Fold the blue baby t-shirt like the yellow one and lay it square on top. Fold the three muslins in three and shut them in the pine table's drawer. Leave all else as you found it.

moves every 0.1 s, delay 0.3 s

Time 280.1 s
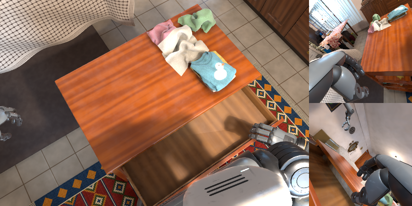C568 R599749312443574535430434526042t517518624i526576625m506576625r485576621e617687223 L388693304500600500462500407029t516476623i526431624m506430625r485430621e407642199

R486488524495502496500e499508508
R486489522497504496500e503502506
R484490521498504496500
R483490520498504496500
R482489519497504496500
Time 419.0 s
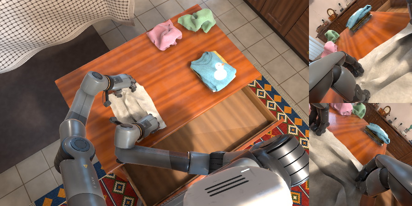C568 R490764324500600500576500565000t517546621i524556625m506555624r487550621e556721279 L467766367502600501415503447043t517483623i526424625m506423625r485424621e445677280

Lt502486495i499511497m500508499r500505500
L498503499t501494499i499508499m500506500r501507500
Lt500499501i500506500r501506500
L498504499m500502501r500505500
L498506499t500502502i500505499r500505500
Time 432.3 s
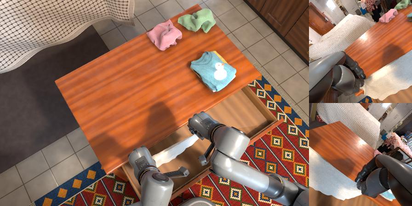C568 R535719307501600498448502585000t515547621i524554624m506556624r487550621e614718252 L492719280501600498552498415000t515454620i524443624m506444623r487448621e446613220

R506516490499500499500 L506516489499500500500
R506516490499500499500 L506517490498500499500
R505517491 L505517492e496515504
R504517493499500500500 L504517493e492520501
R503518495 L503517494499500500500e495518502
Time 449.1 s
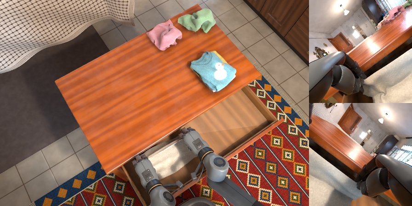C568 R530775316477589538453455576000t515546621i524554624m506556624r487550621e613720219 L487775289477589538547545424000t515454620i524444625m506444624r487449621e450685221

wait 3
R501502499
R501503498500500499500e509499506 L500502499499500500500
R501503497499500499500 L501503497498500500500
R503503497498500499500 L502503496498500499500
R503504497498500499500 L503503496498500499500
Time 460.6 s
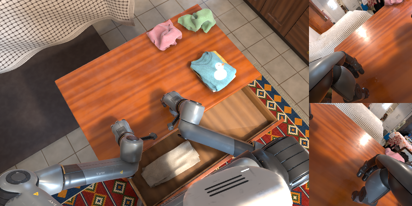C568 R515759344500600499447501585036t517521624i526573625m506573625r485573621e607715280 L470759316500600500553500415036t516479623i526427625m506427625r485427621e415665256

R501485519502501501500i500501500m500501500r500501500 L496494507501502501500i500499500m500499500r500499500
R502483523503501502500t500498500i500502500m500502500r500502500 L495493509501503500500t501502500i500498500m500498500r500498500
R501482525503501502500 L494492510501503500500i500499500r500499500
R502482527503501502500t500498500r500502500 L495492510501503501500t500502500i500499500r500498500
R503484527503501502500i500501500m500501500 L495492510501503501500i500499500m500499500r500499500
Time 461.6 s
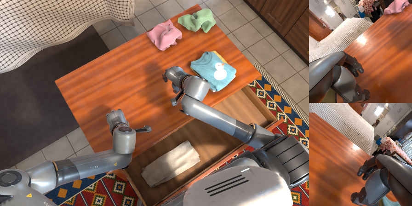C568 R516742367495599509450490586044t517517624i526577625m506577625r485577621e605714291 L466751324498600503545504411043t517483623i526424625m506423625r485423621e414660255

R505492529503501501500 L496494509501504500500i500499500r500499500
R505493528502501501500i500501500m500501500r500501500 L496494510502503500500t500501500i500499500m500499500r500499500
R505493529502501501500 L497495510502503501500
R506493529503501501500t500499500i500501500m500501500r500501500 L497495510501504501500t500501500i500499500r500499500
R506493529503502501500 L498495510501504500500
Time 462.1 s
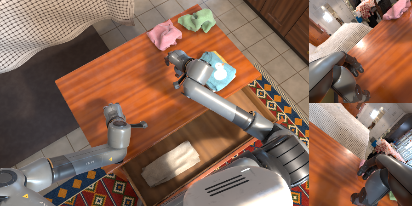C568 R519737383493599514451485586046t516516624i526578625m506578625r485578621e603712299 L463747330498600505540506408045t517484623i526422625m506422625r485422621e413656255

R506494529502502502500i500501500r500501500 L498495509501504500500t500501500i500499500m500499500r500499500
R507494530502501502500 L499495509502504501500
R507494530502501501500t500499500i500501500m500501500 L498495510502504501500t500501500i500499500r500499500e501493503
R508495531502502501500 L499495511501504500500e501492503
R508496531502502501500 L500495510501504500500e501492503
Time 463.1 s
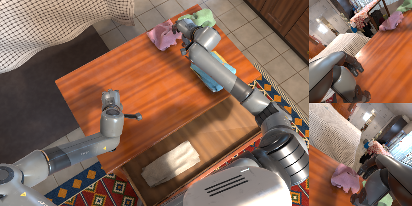C568 R526730416489597521456477587049t516514624i527579625m506580625r485579621e598705316 L462741341497599511525511404048t517486623i527421625m506421625r484420621e413651257

R506500521501501501500 L500499506501503500500
R505500515 L501499504
R503500509501501500500 L500499503501501500500
R502501504
hold
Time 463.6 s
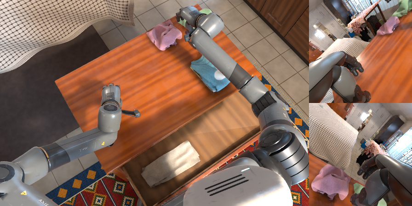C568 R530729430489597523459475587049t516514624i527579625m506580625r484580621e594700323 L462739346497599513518513403050t517486623i527421625m506420625r484420621e414650258

hold
hold
R497501499500498500500
R495502498500496500500m500499500r500499500 L500501500
R492503497500494500500
R489505495500491500500t501501500r500498500
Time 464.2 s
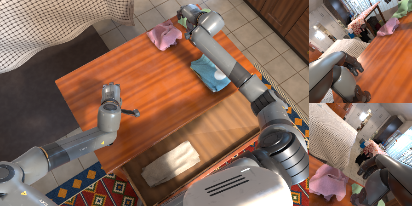C568 R531729432489597523459474587049t516514624i527579625m506580625r484580621e594699324 L462739346497599514517514403050t517486623i527421625m506420625r484420621e414650258

R486507494499488500500t501505500i500497500m500499500
R484509493499486500500t500502500i500498500m500498500r500498500
R483509493500485500500t500505500i500497500
R483510494500485500500t501510498i500494499m500495499r500498500
R485511495499485500500t500502500i500499500m500499500
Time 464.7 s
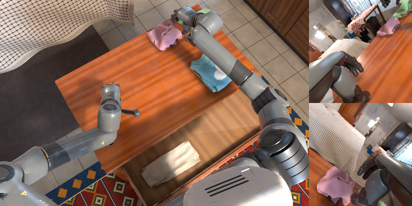C568 R525731430486597521445475579045t517517624i526578625m506579625r485578621e594697326 L462739346497599514518514403050t517486623i527421625m506420625r484420621e414650258

R486511496499485500500t500505500i500496500m500497500r500498500
R487512497499484499500t499496501i500501501m500500501
R487513498498484498500t500498500m500499500r500498500
R488514498498485498500t500497500i500501500
R490514498498486498500t500499500i500499500m500499500r500498500
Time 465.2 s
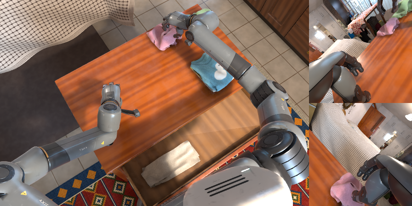C568 R516737427481597515424476560035t517523623i526573624m506575625r485576621e592693330 L462739346497599514518514403050t517486623i527421625m506420625r484420621e414650258

R492513499499488497500m500499500
R493510499499490498500
R496508500499493498500
R498506500499496499500t500501500
R499503500500498499500
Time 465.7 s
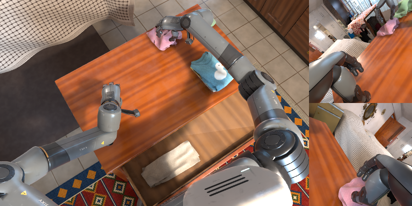C568 R510744426482598508410481539037t517520623i526574625m506574625r485574621e582688336 L462739346497599514518514403050t517486623i527421625m506420625r484420621e414650258

hold
hold
hold
R500504501
R499506501500499500500i500499500m500499500r500499500
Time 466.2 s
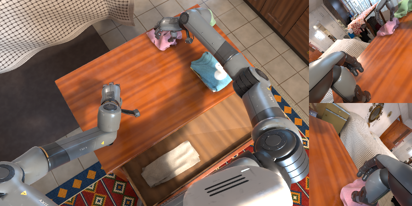C568 R509745425484598506407483534037t517521623i526573625m506573625r485573621e576686338 L462739346497599514517514403050t517486623i527421625m506420625r484420621e414650258

R497509502
R497511502500499500500t500502500i500498500m500498500r500498500
R497514503500498499500t500504499i500497499r500499500
R497518503t500502500i500498500m500498500r500499500
R496518502499499499500t500503500i500498500
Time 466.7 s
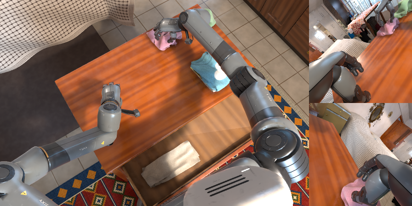C568 R508748426484598506407483533036t517521623i526573625m506573625r485573621e574685338 L462739346497599514518514403050t517486623i527421625m506420625r484420621e414650258

R497514500t500507499i500495499m500497499
R498506500500500499500t500499500i500501500m500500499
Ri500502500m500501500
hold
hold
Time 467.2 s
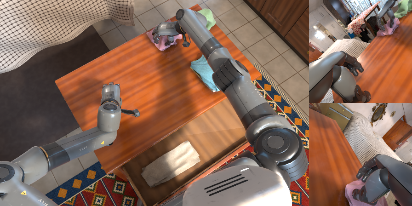C568 R507756426485599505406484531025t517527623i525568624m506569624r485571621e559678341 L462739346498599514518514403050t517486623i527421625m506420625r484420621e414650258

hold
hold
Rt500501500i500499500m500499500r500495500
Rt500508499i500496499m500498499r501494500
Rt500501500i500499500m500498500r500498500
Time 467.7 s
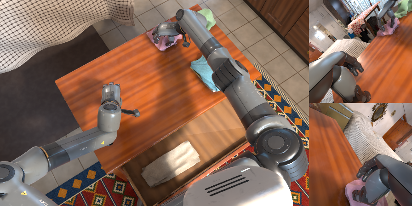C568 R507755427485599505406484531032t517523623i526571624m506571625r485571621e558678341 L462739346497599514517514403050t517486623i527421625m506420625r484420621e414650258

Rt500504500i500498500r500497500
Rt501515496i499492498m500495499
Rt503528490i499484495m500491497r500497500
Rt503528489i499484495m500490497r500497500
Ri499489497m500492498r500497500
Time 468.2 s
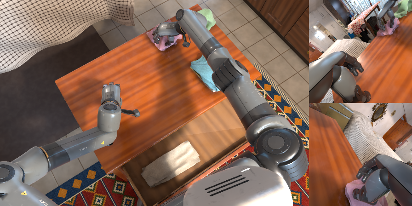C568 R507755427485599505406484531025t517527623i525568624m506569624r486566621e558678341 L462739346497599514518514403050t517486623i527421625m506420625r484420621e414650258

Rt502510496i499491498m500495499r500496500
Rt502510496i499489497m500496500r500496500
Rt502512495i499488496m500495499r500495500
Rt503513494i499487495m500495499r500496500
Rt503514493i499486494m500494498r500496500
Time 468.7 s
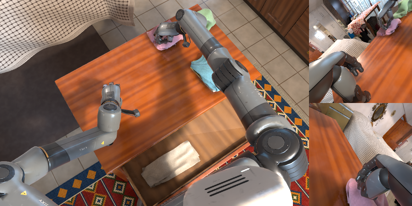C568 R507755427485599505406484531000t518549617i524557622m506558622r486561621e558678341 L462739346497599514518514403050t517486623i527421625m506420625r484420621e414650258

Ri499486495
Rt503515493m500494498r500498500
Rm500493498
Rt503516492i499485493r500498500
Rt503517491i499484493m500492497r500498500
hold
Rr500499500
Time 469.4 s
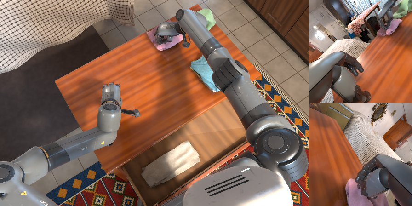C568 R507755426485599505406484531000t517549618i524556623m506556623r487554621e558678341 L462739346497599514518514403050t517486623i527421625m506420625r484420621e414650258

hold
Ri499484493r500499500
hold
Rm500492496
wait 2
R500500501e511504501
R500498500e522510498
R501497497e528513496
R500494494e530513495
R500493491500501500500e532512494
R499491489
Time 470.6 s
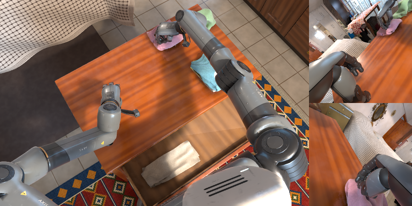C568 R507755426485599505406485531000t517549618i524556624m506556624r487552621e563680341 L462739346498599514518514403050t517486623i527421625m506420625r484420621e414650258

R498490487500501500500
R498489487500502500500
R498489488500502500500
R497490488500502499500
R496491488499503499500
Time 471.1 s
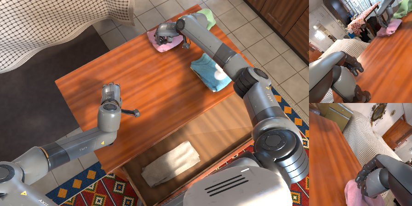C568 R507750421486599505407485532000t517549618i524556624m506556624r487552621e578686338 L462739346497599514517514403050t517486623i527421625m506420625r484420621e414650258

R496491488499503499500
R497492490499503499500
R497493492
R498496494500501499500
R499498496500501499500
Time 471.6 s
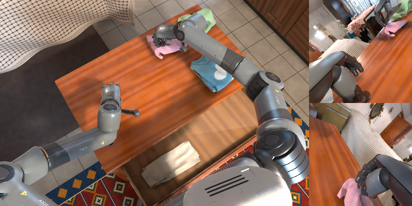C568 R505744414488599505408487537000t517549618i524556624m506556624r487552621e588688335 L462739346498599514517514403050t517486623i527421625m506420625r484420621e414650258

hold
hold
hold
hold
hold
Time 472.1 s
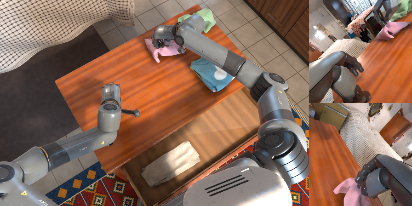C568 R504741411489599505409488540000t517549618i524556624m506556624r487552621e590688335 L462739346497599514518514403050t517486623i527421625m506420625r484420621e414650258

R500500499
hold
hold
hold
R499501498500501500500 L498501498
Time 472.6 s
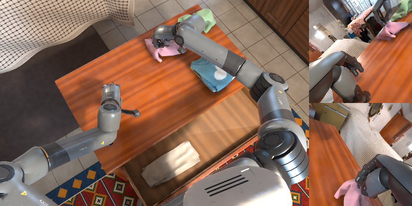C568 R504741411489599505409488540000t517549618i524556624m506556624r487552621e590688335 L462739346497599514518514403050t517486623i527421625m506420625r484420621e414650258

R497501495 L495500496499501500500m500501500
R496501491500501500500 L492500494
R495501488 L490499492500501500500t500498500i500501500r500501500
R494501486500502500500 L486499488500501500500t500499500
R492501483500502499500 L484499486499502500500m500501500
R491501481500502499500 L483499486e492489483
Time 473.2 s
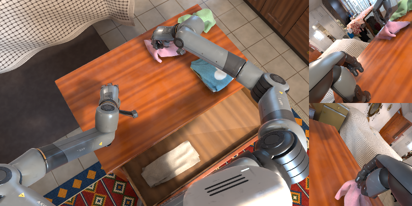C568 R503741409489599505410488541000t517549618i524556624m506556624r487552621e591688334 L460738345498599513517513402049t517486623i527421625m506420625r484420621e413649256

R490500481499502500500 L483499486499502499500t500499500e494488483
R491501481499502500500 L483499486
R491502481500502499500 L484499486499502500500r500501500
R490502481500502499500 L485500487i500501500m500501500
R490501481500502499500 L485500488499502500500
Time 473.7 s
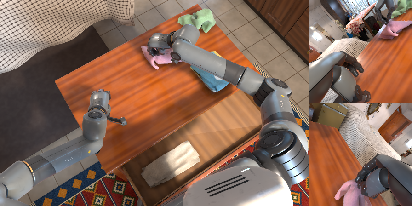C568 R499741400490599505411489544000t517549618i524556624m506556624r487552621e594691331 L451737338498599512514512402047t517486623i526421625m506421625r485421621e409645247

R490501481500502500500 L485500487
R490501481499502500500 L486500487499501500500
R490501481499502499500 L488500488499502500500t500499500
R490501481500502499500 L489500489
R490502481500502500500 L489501489500501500500
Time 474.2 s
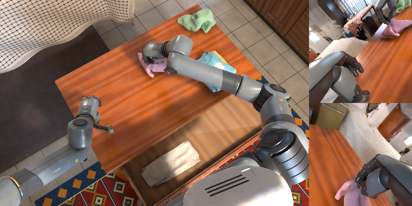C568 R493741390491600505413490548000t517549618i524556624m506556624r487552621e594695327 L443736331499599511511511401046t517485623i526422625m506422625r485422621e406643237

R490502481 L489501489499501500500
R489501482500501499500 L489501489499502500500
R489501482500502499500 L490501490
R489502482499502499500 L491502490500502500500
R489503481 L491501490
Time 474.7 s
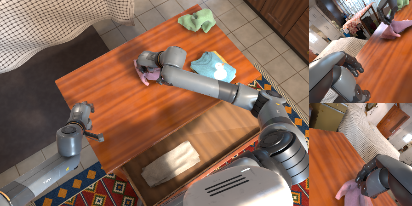C568 R488741379492600504414491551000t517549618i524556624m506556624r487552621e593699324 L436736325499600510508510401045t517484623i526422625m506422625r485422621e405641229

R489503482500501500500 L491501490499501500500
R489503482500502500500 L492501490499502500500
R489502482500502499500 L492501490
R489502481 L492502490500501500500e501493490
R489503482500501500500e493505499 L493502490499501500500
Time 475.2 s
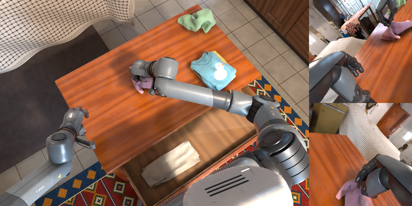C568 R482742369494600504416493553000t517549618i524556624m506556624r487552621e589703321 L431736319499600509505509401045t517484623i526422625m506422625r485422621e404640223

R488504482499501500500 L493501491499501500500
R489502483499501499500 L494501492500502500500
R489503484500501499500 L495501492
R490503486500501500500 L496501493500501500500
R492503488 L497502495
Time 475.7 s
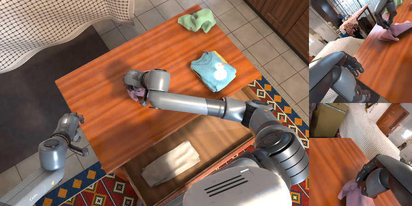C568 R476743359495600504417494556000t517549618i524556624m506556624r487552621e585706319 L427736314499600508502508400045t517484623i526422625m506422625r485422621e405638218

R495502492500501500500 L498502497
R497502495 L499501498
hold
hold
hold
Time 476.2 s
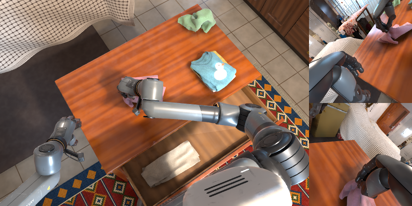C568 R471743352495600503418494557000t517549618i524556624m506556624r487552621e580709317 L425736311500600509501509400045t517484623i526422625m506422625r485422621e405637214

hold
R500502501
R501504502
R501506503499501499500
R502509504499502499500
R502510506
R503511507500502499500
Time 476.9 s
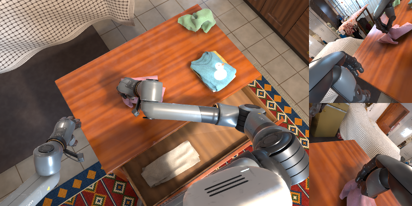C568 R471745352496600503419495558000t517549618i524556624m506556624r487552621e580709316 L425736310500600509500509400045t517484623i526422625m506422625r485422621e405637214

R503511507499503499500
R503512507499503499500
R503513507499503499500
R503512508499503499500
R503512508499503499500
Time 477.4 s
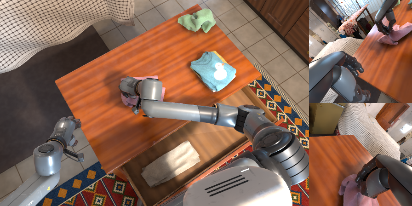C568 R472750355498600502421497561000t517549618i524555623m506556624r487552621e580709316 L425736310500600509500509400045t517484623i526422625m506422625r485422621e405637214

R503511507499503499500
R502509506500503499500
R502507505500502499500t503515493i499485494m500493497
R501505503t503512495i499487495m500494497
Rt503510495i499488495
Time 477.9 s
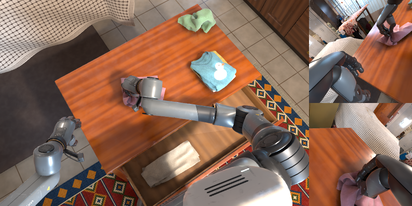C568 R474756359500600500425500566000t517549618i524555623m506556624r487552621e578710315 L425736310500600509500509400045t517484623i526422625m506422625r485422621e405637214

R501502500t502505498i499492497m500496498r500502500
Rt501494502i500498499m500503501r500505500
Rt500487504i500502500m500506502r499507500
Rt499486504i500504500m500507502r499506500
Rt500488503i500505501m500506501r500505500
